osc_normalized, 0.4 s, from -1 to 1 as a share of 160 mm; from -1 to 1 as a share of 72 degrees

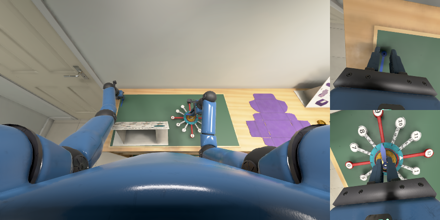R 467 -208 118, 0 25 -97, 100 -1 -1, 15. L 667 393 43, 29 -2 -96, -5 -100 0, 28. Base. Head 0 62. Camera 95 0 871, 47 0 -88, 0 -100 0

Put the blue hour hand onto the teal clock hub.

[0.002, 0.001, -0.124, 0.000, 0.000, 0.000, 1.00, -0.004, 0.001, -0.086, 0.000, 0.000, 0.000, 0.41, 0.000, 0.000, 0.000, 0.000, 0.000]
